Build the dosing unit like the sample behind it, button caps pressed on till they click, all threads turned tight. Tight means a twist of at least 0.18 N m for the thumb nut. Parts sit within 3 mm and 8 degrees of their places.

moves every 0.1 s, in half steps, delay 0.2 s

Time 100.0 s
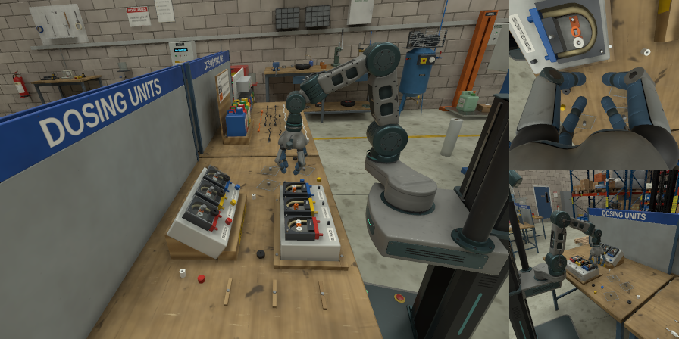C528 R529621480495600500453498588045t500468658i532500658m500532657r468500658e596523469

R493526633499536498500
R493526633501536497500e461538563
R491526633502536499500
R493528633502536499500
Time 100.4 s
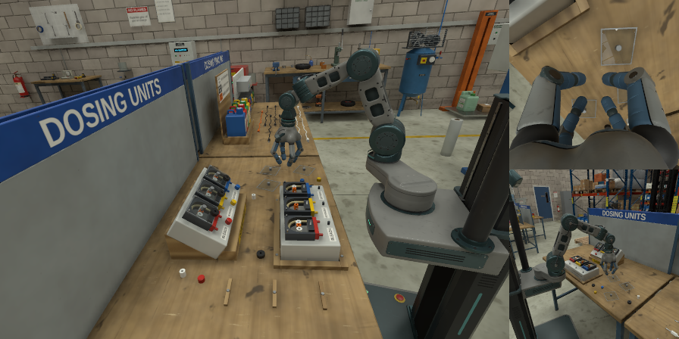C528 R528626509497600499477500597045t500468658i532500658m500532657r468500658e587528480

R490528632502536499500
R489530630501536497500
R493530628502536499500
R492528615502532499500
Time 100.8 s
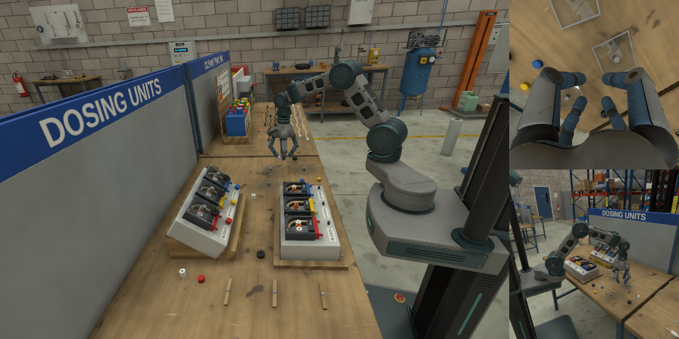C528 R527632537499600499504501600045t500468658i532500658m500532657r468500658e578538495

R493526599504526498500
R492524570504520498500
R492520545503514501500
R495510521
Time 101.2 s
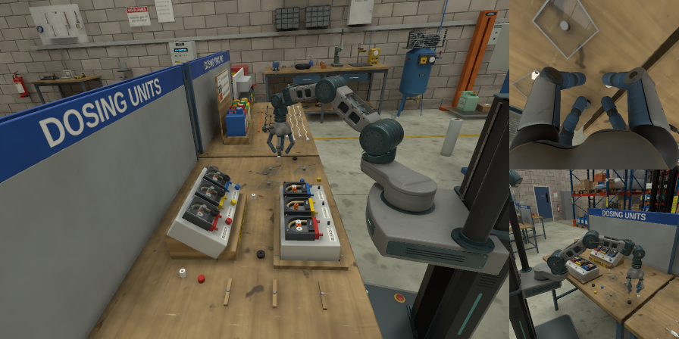C528 R526638562500600499527501596045t500468658i532500658m500532657r468500658e570554508

hold
R497500499
hold
R498502501t500505500i495500500m500495500r506500500
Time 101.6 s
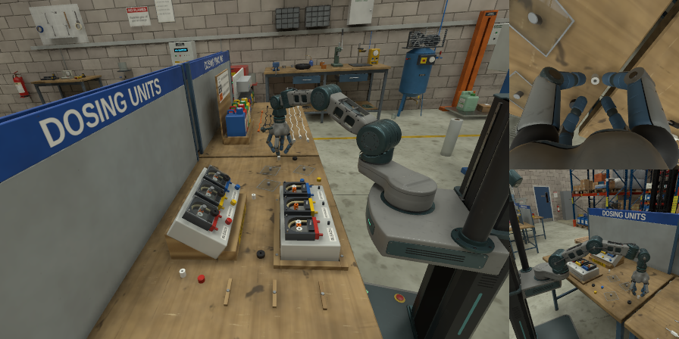C528 R525641568500600500533500594045t500468658i532500658m500532657r468500658e568560512

R498514501
R496526502499498498500t500505500i495500500m500495500r506500500
R496534502t500505500i495500500m500495500r506500500
R498532501t500505500i495500500m500495500r506500500
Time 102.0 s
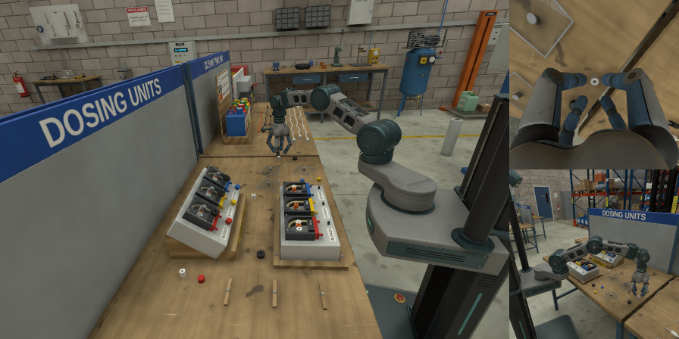C528 R525642568500600500533500595039t500472658i529500658m500529657r472500658e568561512

R500522500t500505500i495500500m500495500r506500500e504512503
R500512500t500505500i495500500m500495500r506500500e505508502
R500506500501502502500t500505500i495500500m500495500r506500500
R500502500t500505500i495500500m500495500r506500500
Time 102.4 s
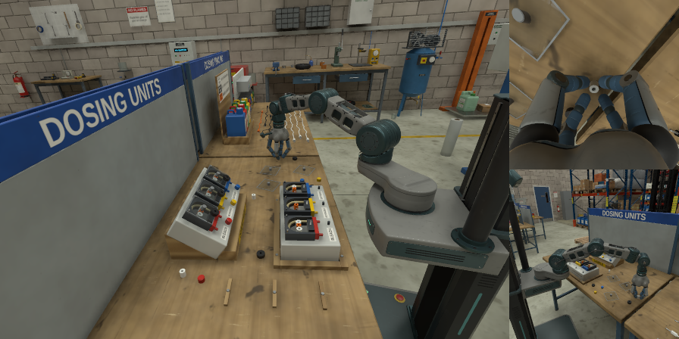C528 R525648568501600500532500595027t500477658i523500658m500524657r478500658e567565513

R499500498500500500500t500505500i494500500m500495500r506500500
Rt500505500i494500500m500495500r506500500
Rt500505500i499500500m500495500r502500500
Rt500501500i498500499m500499500r503500499
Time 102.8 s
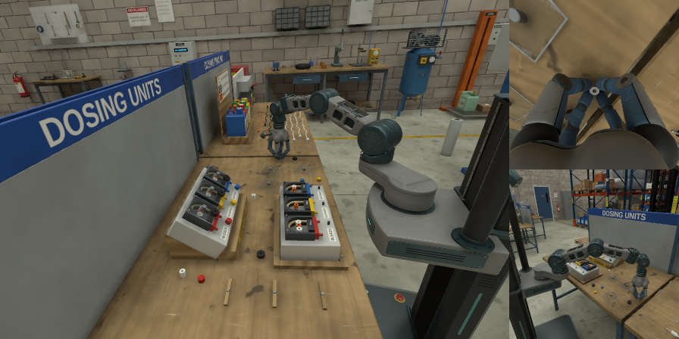C528 R525649568500600500533500595016t500483658i518500658m500518658r485500658e567565513

Rt500504497i493500496m500495497r508500496
R500500500t500507496i487500494m500490495r512500494
Rt500509495i485500493m500487493r515500492
hold
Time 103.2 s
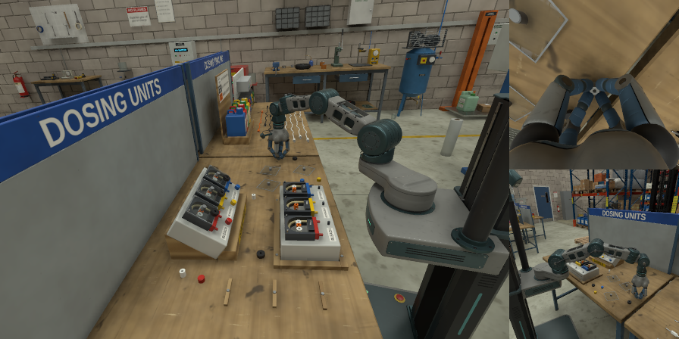C528 R524649568500600500532500595012t500485658i517500658m500516658r486500659e567565513

hold
Rm500489494
R499498498
hold
hold
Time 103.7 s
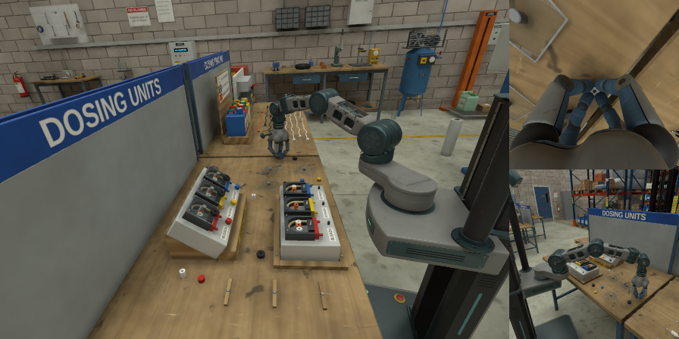C528 R524649568500600500532500595011t500486657i516500658m500515657r486500658e567565513

hold
R500486500
R500474496500498500500
R500470478500494500500
R503476458500490500500
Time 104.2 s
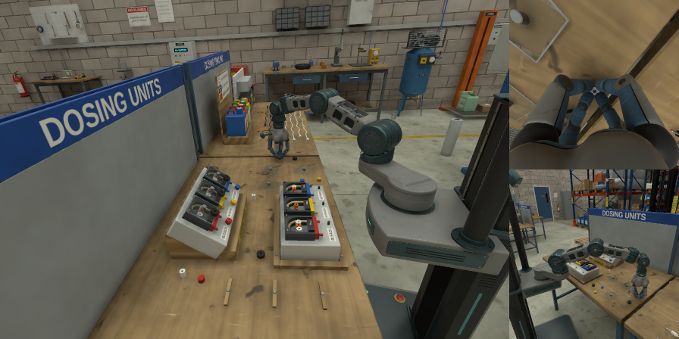C528 R524648568500600500532500595011t500486657i516500658m500515657r486500658e567564513

R505474432500484500500
R505470411500480500500
R506464391500476500500
R507462379499472498500e535432434
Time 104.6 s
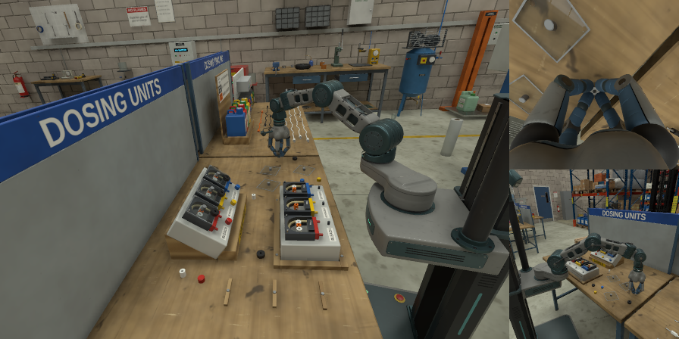C528 R525642559500600500525500597011t500486657i516500658m500515657r486500658e570554508

R508464374497470499500
R508464374497470499500
R508466374497472499500
R506466373499470498500
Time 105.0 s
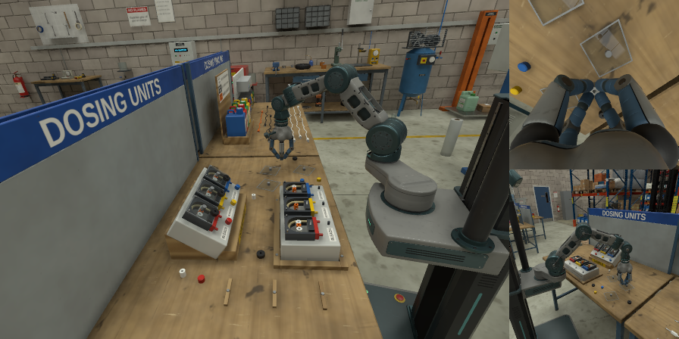C528 R526634535500600501506499600011t500486657i516500658m500515657r486500658e577539494

R507466372499470498500
R506468373497470499500
R506470373497470499500
R506470373496470497500
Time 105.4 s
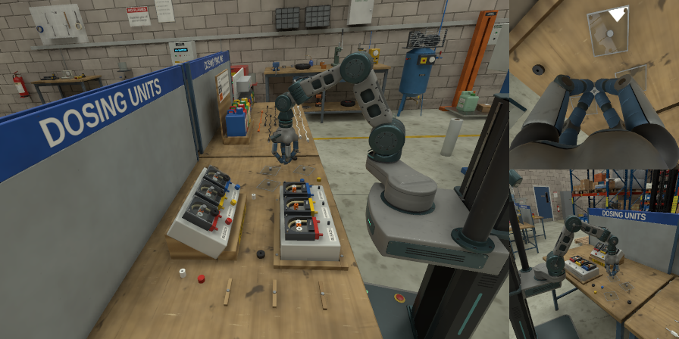C528 R528627508500600502484498599011t500486657i516500658m500515657r486500658e585529479

R506472370498470496500
R506476370499470498500
R506480373499472498500
R505486380497474499500
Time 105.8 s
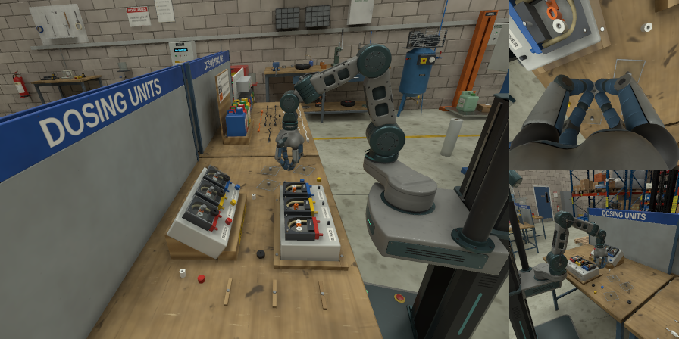C528 R529621481500600501463499593011t500486657i516500658m500515657r486500658e592523468

R505498398497476499500
R505510418499480498500
R503522449499488498500
R500528475
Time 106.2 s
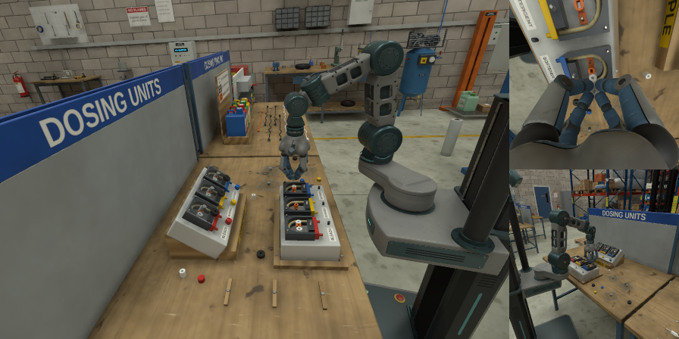C528 R531618456500600501446499584011t500486657i516500658m500515657r486500658e595522463

R501518493498498501500
hold
hold
hold
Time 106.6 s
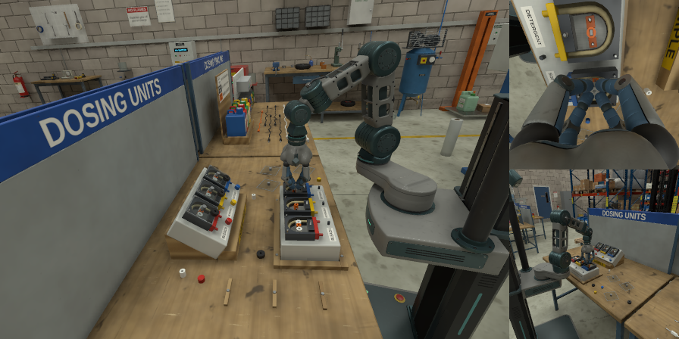C528 R531623449500600501441500581011t500486657i516500658m500515657r486500658e592522461

R498500501
R498502501
R496504500
R497508499
R500510500
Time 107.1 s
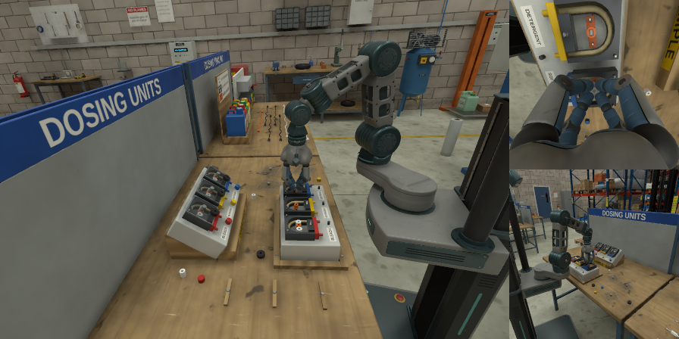C528 R531623449500600500441500580011t500486657i516500658m500515657r486500658e592522461

R500512500
R500510500e497510504
R500506500e502506504
R503502501
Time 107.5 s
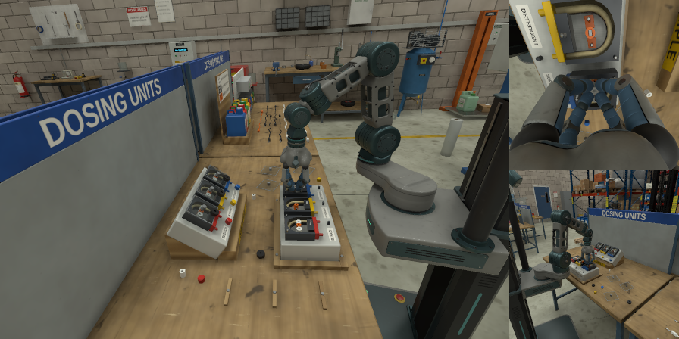C528 R530625449500600500441500580011t500486657i516500658m500515657r486500658e591522460

hold
hold
R500498500500502500500t500506497i489500494m500491495r512500493
Rt500502499i496500498m500496498r505500498
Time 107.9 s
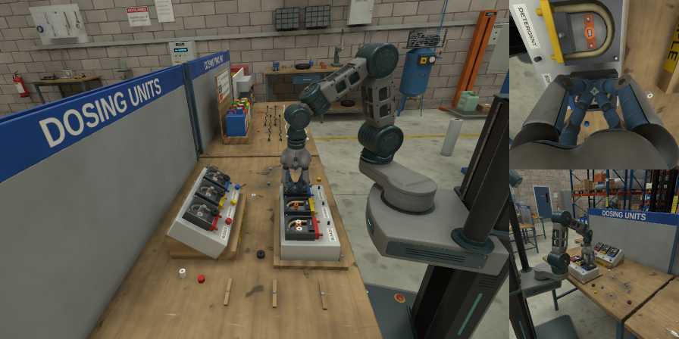C528 R530626449500600501441500580011t500486657i515500658m500515657r486500658e591523461

R500498500t500499500i501500500m500501500r499500500
R500498500500498500500t500497500i503500500m500503500r497500500
Rt500495500i505500500m500505500r495500500
Rt500495500m500506500r493500499
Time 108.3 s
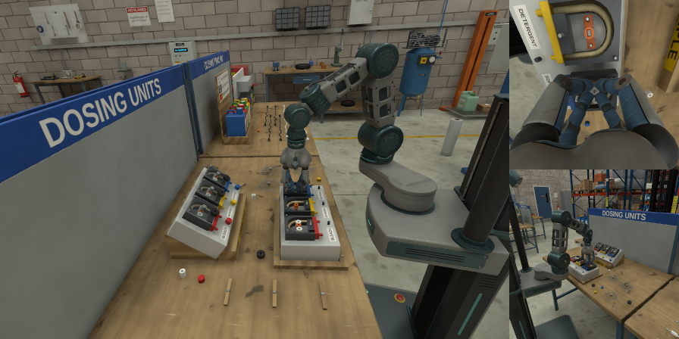C528 R530625449500600501441500581013t500485658i517500658m500516657r486500658e591523461

Ri505500500m500503500
Rt500499500r497500499
hold
R500498500t500494500i506500500m500505500r495500500
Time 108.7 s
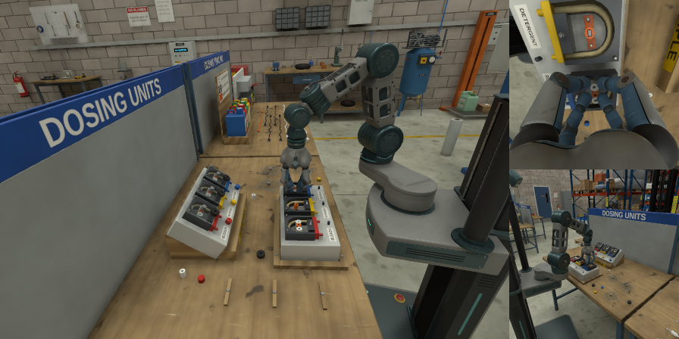C528 R530625449500600501441500580023t500479658i521500658m500521657r479500658e591523461

R500484500t500489500i510500500m500511500r489500500
R498470501m500510500r490500500
R493468504498496501500
R483474511500490500500
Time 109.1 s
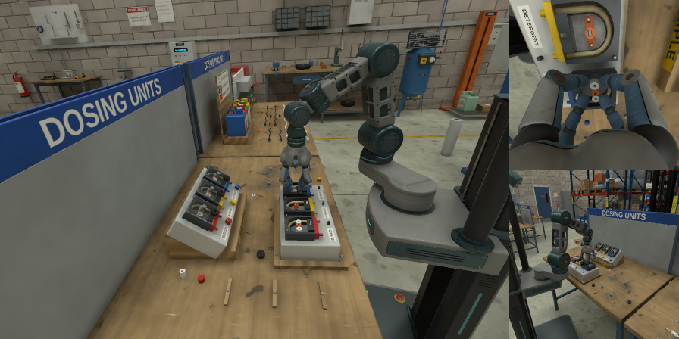C528 R530623449500600501441500580037t500472658i528500658m500527657r472500658e591523461

R463486524500478500500
R443498537500466500500
R422510550500452500500
R407518560500442500500
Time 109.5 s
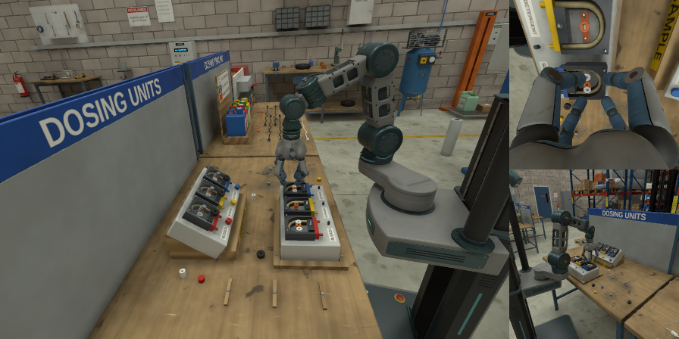C528 R525618453500600500432500573045t500468658i532500658m500532657r468500657e591523461

R398526565500438500500
R399530566501438502500
R411530558501444502500
R426528548501452502500
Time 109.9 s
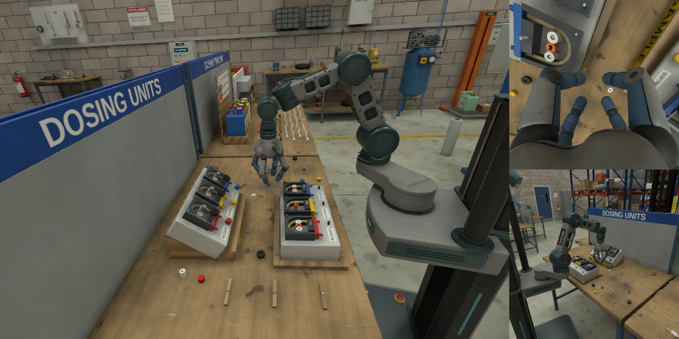C528 R505623465501600499408501539045t500468658i532500658m500532657r468500657e574528463

R447528532501466502500
R467532519500480504500
R486542507
R496550502501498502500e487522505
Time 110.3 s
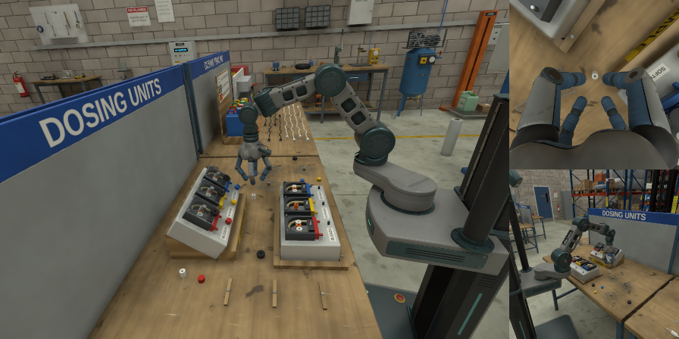C528 R491629474501600499400501509045t500468658i532500658m500532657r468500657e558536467

R500550500e488522504
R500540500
R501522497
R501508497
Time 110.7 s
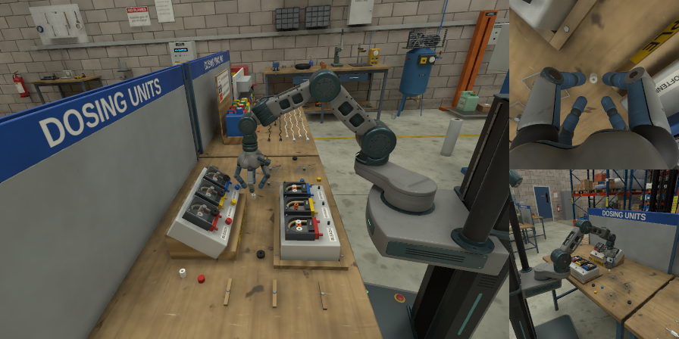C528 R490639475500600499400500507045t500468658i532500658m500532657r468500657e554541468

hold
hold
R501514502t500505500i495500500m500495500r505500500
R503528501
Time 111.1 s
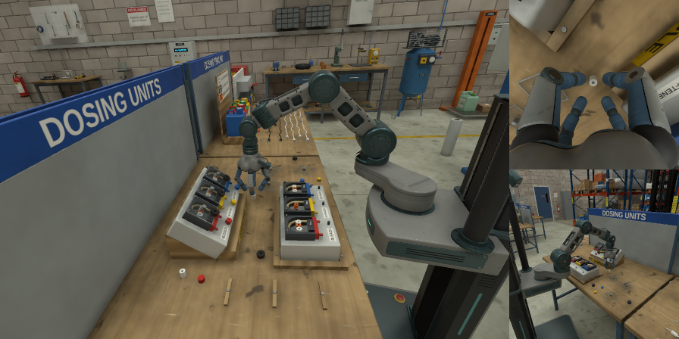C528 R490641475500600500400500507045t500468658i532500658m500532657r468500657e554542468

R503534501t500505500i495500500r505500500
R502532499t500505500i494500500m500495500r505500500
R500522500t500505500i495500500m500495500r505500500
R500512500t500505500i495500500m500495500r505500500
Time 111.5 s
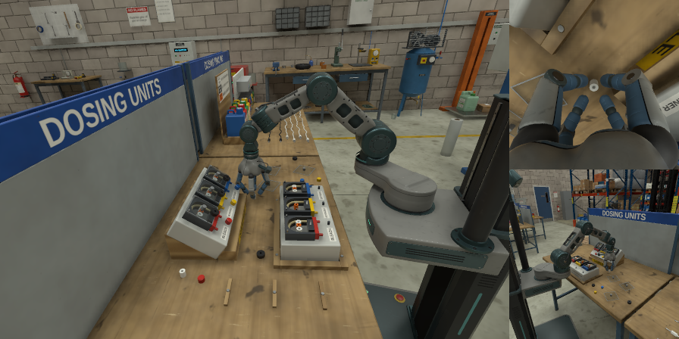C528 R491646475500600499400500507035t500473658i527500658m500527657r473500657e552543468

R500504500502502499500t500505500i494500500m500495500r505500500
Rt500505500i495500500m500495500r505500500
R500500500500500500500t500505500i494500500m500495500r505500500
Rt500506500i494500500m500495500r505500500
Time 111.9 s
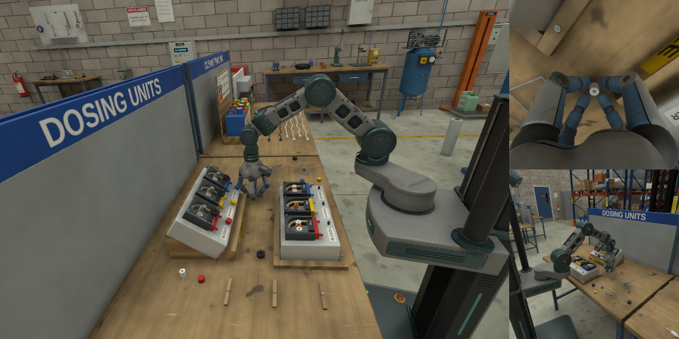C528 R491649475500600500400500508023t500480658i521500658m500522657r478500657e551545468

Rt500506500i494500500m500495500r505500500
Rt500506500i494500500m500495500r505500500
Rt500502499i498500499m500498499r501500499
Rt500504497i493500496m500494496r506500496
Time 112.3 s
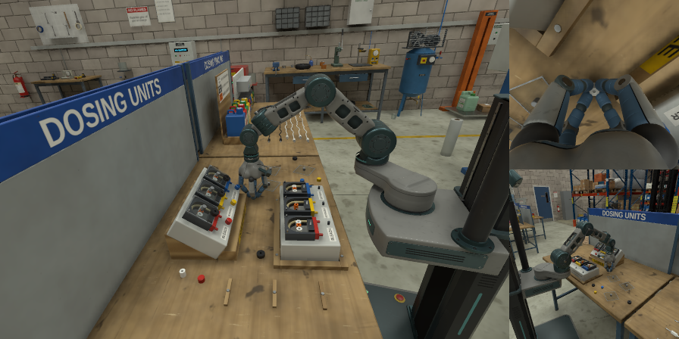C528 R491649475500600500400500507013t500485658i515500658m500517658r483500658e551545468

R500498500t500507495i489500493m500489494r510500494
R500484500t500509495i487500492m500487493r513500493
R501464497t500508496i488500493r512500494
R509442491500504500500i488500494
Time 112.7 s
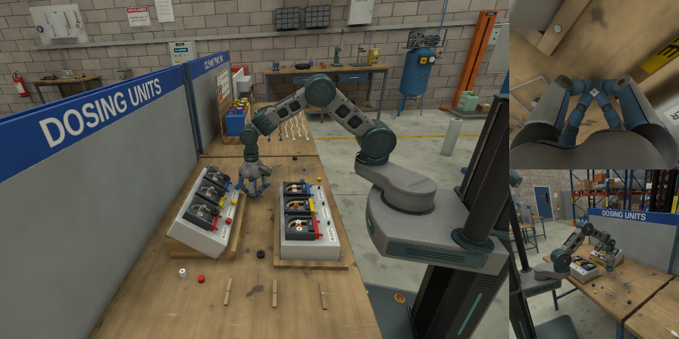C528 R491648475500600500400500507011t500486657i514500657m500516657r484500657e551544468

R520428478500510500500
R539422457500518500500
R554424435500528500500
R567434422499536498500
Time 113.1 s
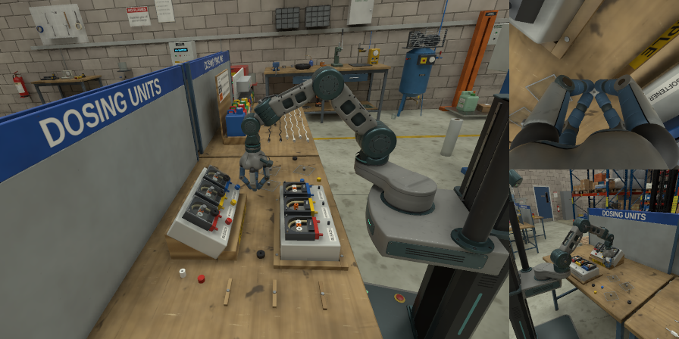C528 R494636472500600500401500512011t500487657i514500657m500516657r484500657e556539466

R575444415499540498500
R580454411499540498500
R580460408499542498500
R579472409499542498500
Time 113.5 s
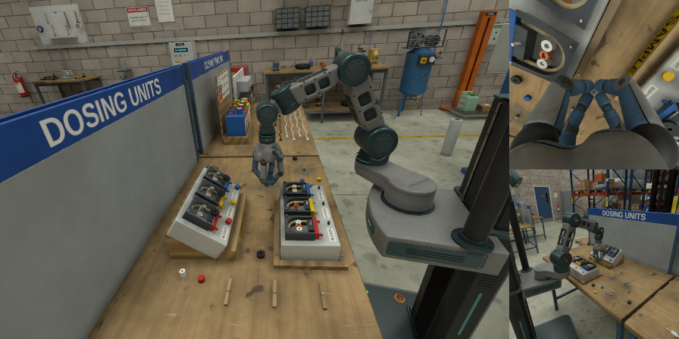C528 R508622455499600500407499538011t500487657i514500657m500516657r484500657e572528461

R573484414499538498500
R562500429499532498500
R546516446499524498500
R526528468499514498500
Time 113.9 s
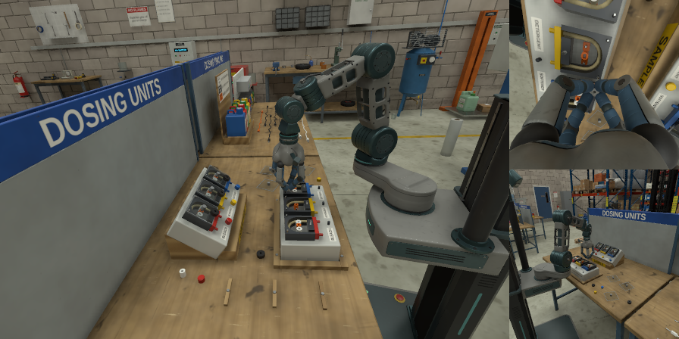C528 R524617437499600501422499562011t500487657i514500657m500516657r484500657e586523457

R512532485499506498500
R504520495
hold
R500500500
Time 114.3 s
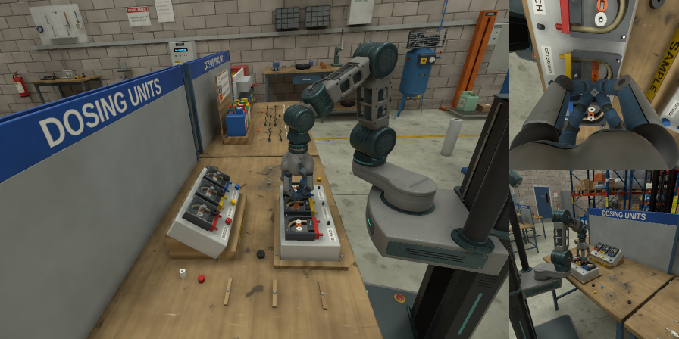C528 R529622431500600501428500569011t500487657i514500657m500516657r484500657e588522456

hold
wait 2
R498500501
R497504499
R497506499
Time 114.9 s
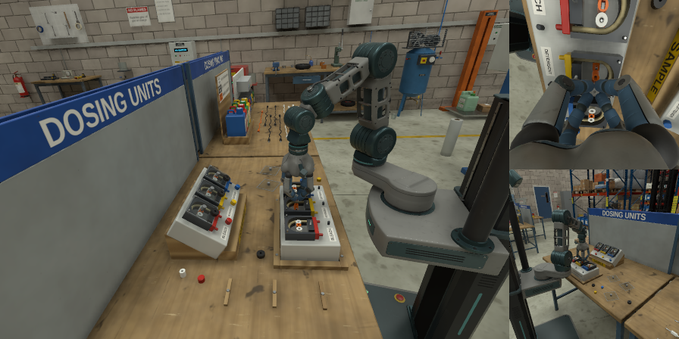C528 R529623431500600500428500569011t500487657i514500657m500516657r484500657e587522456

R498508501
R500510500
R500512500
R500510500
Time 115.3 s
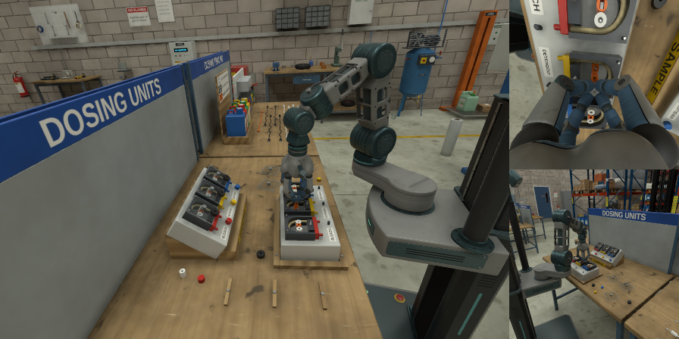C528 R529624431500600500428500569011t500487657i514500657m500516657r484500657e586522455

hold
hold
hold
R500498500500502500500t500505498i493500497m500492497r507500497
